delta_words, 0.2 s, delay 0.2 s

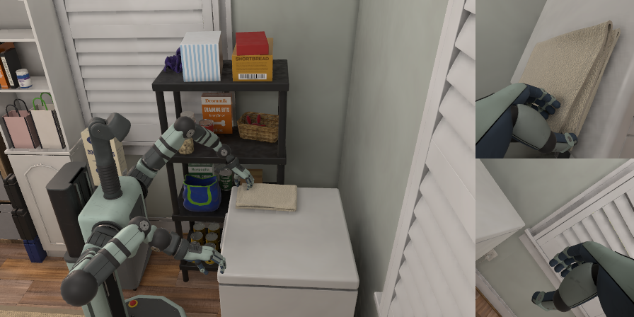R -106 940 897, 37 92 -8, 93 -37 1, 44, tips 12 11 105, 17 68 105, 4 68 105, -10 68 102. L -10 1103 1582, 3 100 9, -91 -1 42, 43, tips 12 -11 104, 18 -67 105, 3 -67 105, -11 -68 102. Camera 1127, -2 51 86, 100 3 0

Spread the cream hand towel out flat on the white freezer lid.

R right 1 tipaway 0 close 1t500500500i500500500m500499500r500500500 L up 1 tipaway 0 close 20t501483497i500509499m500505499r500506500
